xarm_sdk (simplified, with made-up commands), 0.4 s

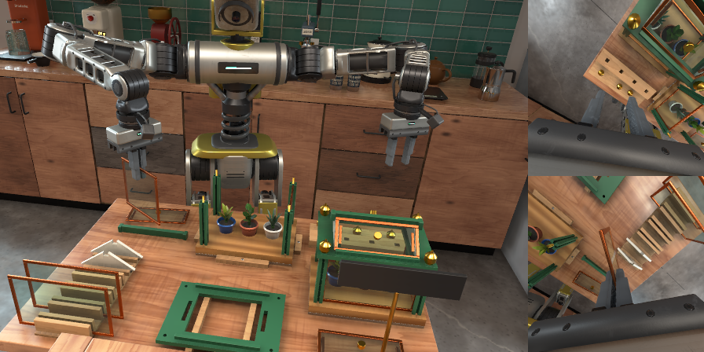R 453 -247 265, 0 0 -100, 66 -75 0, 4. L 419 391 280, 0 0 -100, 20 -98 0, 36. Base. Camera 1379 -76 735, -88 12 -46, 11 99 5
right.set_servo_cartesian([453.4, -247.0, 264.9, 179.9, 0.0, 41.0])
right.set_gripper_position(28)
left.set_servo_cartesian([419.4, 390.7, 280.4, -179.9, 0.1, 11.3])
left.set_gripper_position(282)
base.move(0.0, 0.0, 0.0)

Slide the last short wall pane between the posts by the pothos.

right.set_servo_cartesian([417.0, -196.6, 288.4, 179.9, 0.0, 24.2])
right.set_gripper_position(0)
left.set_servo_cartesian([419.3, 390.5, 280.4, -179.9, 0.1, 11.3])
